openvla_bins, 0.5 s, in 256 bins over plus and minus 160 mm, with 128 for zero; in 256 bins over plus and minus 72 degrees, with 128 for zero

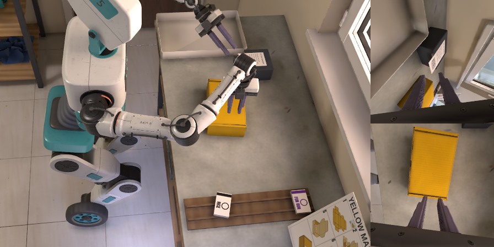R 186 -54 1797, -5 55 83, 100 5 2, 28. L 194 -320 2038, 63 78 4, 64 -48 -60, 36. Base. Camera 1613, 7 -55 -83

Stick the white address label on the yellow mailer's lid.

128 128 128 128 128 128 55 130 123 135 127 131 126 71 128 128 128
